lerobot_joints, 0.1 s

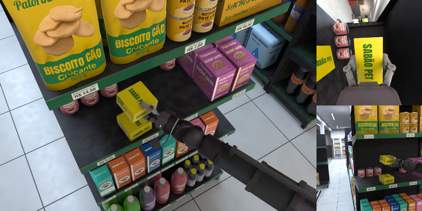R joints -68 94 94 127 -12 -36, 347 807 1244, 22 97 13, -2 -12 99, 54. Torso joints 720. Camera -189 616 2064, 56 14 -81, 26 -97 1
{"j1.pos": -67.6, "j2.pos": 93.9, "j3.pos": 93.9, "j4.pos": 126.5, "j5.pos": -12.2, "j6.pos": -35.5, "grip.pos": 78, "t1.pos": 719.8}

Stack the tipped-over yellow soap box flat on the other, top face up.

{"j1.pos": -67.6, "j2.pos": 94.0, "j3.pos": 94.0, "j4.pos": 130.4, "j5.pos": -12.9, "j6.pos": -39.5, "grip.pos": 72, "t1.pos": 691.9}
